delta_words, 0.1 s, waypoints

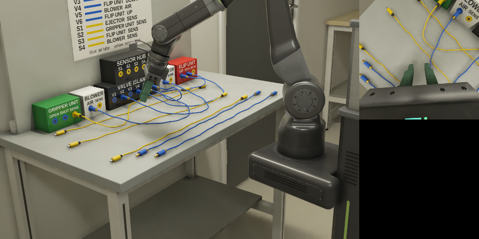R -134 475 1520, -40 92 -4, -13 -1 99, 26. Base. Camera 589, -1 35 94, 100 4 0

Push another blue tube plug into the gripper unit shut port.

R right 12 down 1 near 83 ccw 18 B500500500
